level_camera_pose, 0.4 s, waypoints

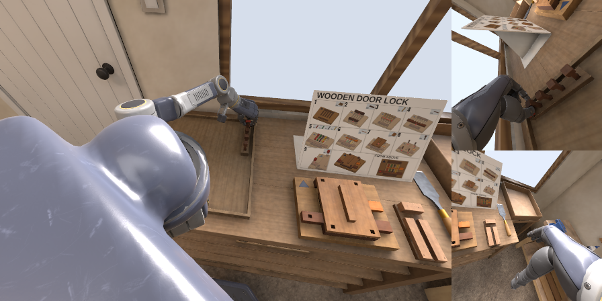R 542 313 22, 0 100 0, 81 0 59, 96, tips 15 -12 123, 21 106 124, 4 106 125, -13 107 122, -28 104 102. L 96 570 641, 9 95 30, -99 6 13, 5, tips 15 -32 125, 16 -61 126, 6 -44 75, -10 -40 66, -21 -39 60. Base. Head 54 49. Camera 643, 0 76 65, 100 0 0
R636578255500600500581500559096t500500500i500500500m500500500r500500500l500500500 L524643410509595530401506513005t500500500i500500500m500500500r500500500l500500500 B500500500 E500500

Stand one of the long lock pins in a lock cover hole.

L524639410509595530401506513000t501490497i501509497m500500497r500500497l501500497 E499500
